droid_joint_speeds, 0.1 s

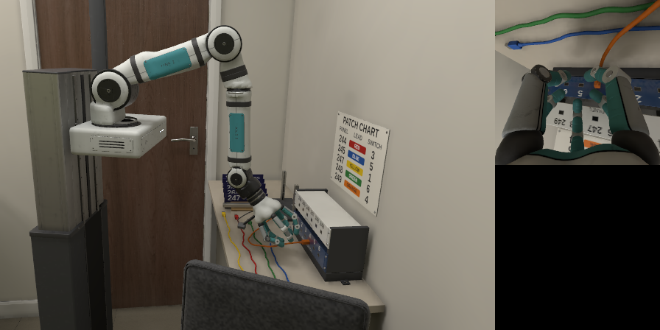R joints -3 59 117 16 -39 -49, 613 -14 93, 66 -14 -74, 64 62 45, 45, tips 0 -30 147, 29 -9 147, 18 25 146, -18 25 147, -29 -10 147. Torso joints 868. Base. Camera 500 -1167 651, -2 96 -27, 100 4 5

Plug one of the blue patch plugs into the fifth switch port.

[-0.10, -0.01, -0.09, 0.87, 0.16, -0.09, 0.71, 0.000, 0.000, 0.000, 0.000, 0.000, 0.000, 0.000, 0.000, 0.000, 0.000, 0.000, 0.000, 0.000, 0.000, 0.000, 0.000, 0.000, 0.000, 0.00]
